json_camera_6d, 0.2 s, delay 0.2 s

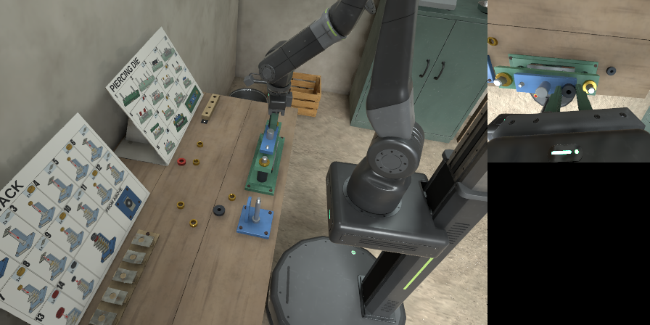R 92 -122 1055, -6 71 70, 4 -70 72, 27. Base. Camera 775, 6 -71 -70
{"arm": {"position": [0.092, -0.122, 1.055], "rotation": [-0.998, -0.067, -0.017, 0.035, -0.697, 0.716], "gripper": 0.027}, "base": [0.000, 0.000, 0.000]}

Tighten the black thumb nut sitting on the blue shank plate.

{"arm": {"position": [0.092, -0.123, 1.056], "rotation": [-0.997, -0.081, 0.002, 0.059, -0.698, 0.714], "gripper": 0.038}, "base": [0.000, 0.000, 0.000]}
